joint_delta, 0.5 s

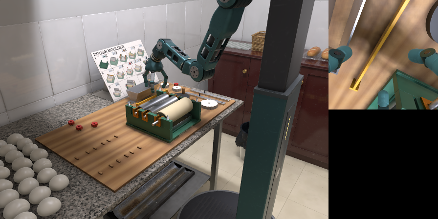R joints 16 18 93 10 -73 168, 529 -105 106, -1 3 -100, -100 5 1, 89, tips 0 -58 152, 42 24 152, -44 25 153. Torso joints 705. Base. Camera -318 969 644, 53 -72 -44, -81 -58 -1

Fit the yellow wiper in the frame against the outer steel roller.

R488500439483569499458t500521500i481489500m520489500 B500500500
